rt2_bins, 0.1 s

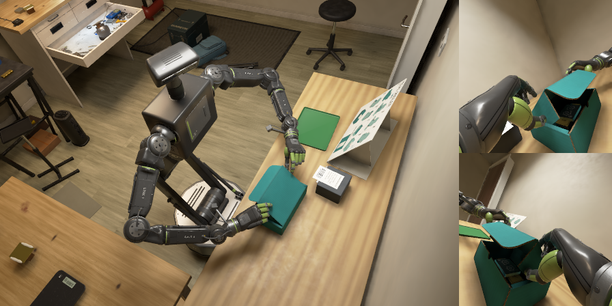R 486 -175 973, 35 72 -60, 53 38 76, 30, tips 15 15 124, 15 78 125, 6 43 74, -10 41 66, -21 39 60. L 506 38 988, 21 -75 -63, -52 46 -72, 30, tips 15 -15 125, 15 -77 125, 6 -44 74, -10 -40 66, -21 -39 60. Base. Camera 751 -705 2138, -36 49 -79, 87 47 -11

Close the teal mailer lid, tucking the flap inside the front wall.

0 128 128 128 128 128 128 181 128 128 128 128 128 128 128 128 128 128 128 128 128 128 128 126 128 132 134 136 136 172 128 128 128 128 127 128 128 128 128 128 128 128 128 128 128 128 128 128
